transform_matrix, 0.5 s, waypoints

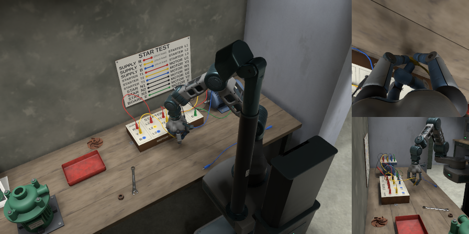R 489 122 828, 2 -6 -100, 36 93 -5, 0, tips 0 -16 157, 24 0 161, 0 -24 98, 2 0 145. Base. Camera -532 624 2006, 67 -32 -67, -49 -87 -7
matrix: -0.932 0.361 0.017 0.489 0.359 0.931 -0.063 0.122 -0.039 -0.052 -0.998 0.828; gripper: 0.000; thumb: 0.000 -0.016 0.157; index: 0.024 0.000 0.161; middle: 0.000 -0.024 0.098; ring: 0.002 0.000 0.145
base: 0.000 0.000 0.000

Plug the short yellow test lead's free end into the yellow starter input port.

matrix: -0.744 0.658 0.115 0.496 0.659 0.751 -0.031 0.124 -0.107 0.053 -0.993 0.890; index: 0.005 0.000 0.153; ring: 0.009 0.000 0.140
